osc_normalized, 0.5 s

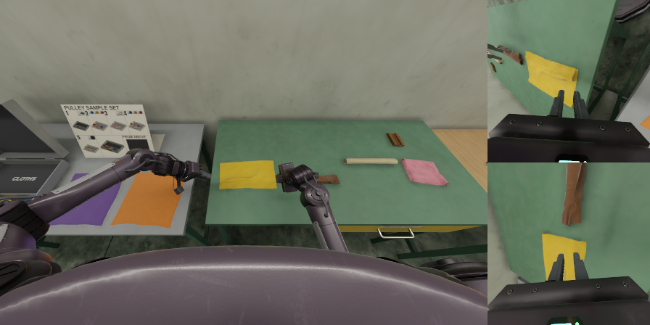R 479 -167 989, 46 8 -88, -87 -16 -47, 18. L 486 171 986, 21 -58 -79, -2 80 -59, 18. Base. Head 0 56. Camera 126 1 1643, 56 0 -83, 0 -100 0

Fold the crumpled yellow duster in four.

[-0.012, 0.007, 0.006, -0.002, -0.004, 0.000, 0.68, -0.018, 0.005, 0.011, -0.001, -0.004, 0.000, 0.68, 0.181, -0.064, 0.000, 0.000, 0.000]
